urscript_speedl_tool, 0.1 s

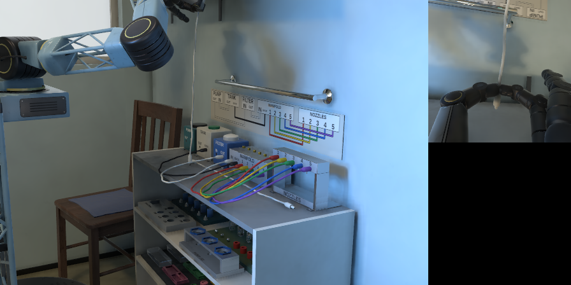R -53 -94 1900, 78 42 47, -53 3 85, 0, tips 0 -12 158, 30 95 177, 0 6 160, -30 94 176. Camera 491, 0 21 98, 100 0 0

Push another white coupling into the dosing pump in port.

speedl(in_tool([0.041, -0.030, -0.084, 0.00, 0.00, 0.00]), a=5)
rq_move(255)
set_thumb([0.000, 0.000, 0.000])
set_index([0.000, 0.000, 0.000])
set_middle([0.000, 0.000, 0.000])
set_ring([0.000, 0.000, 0.000])
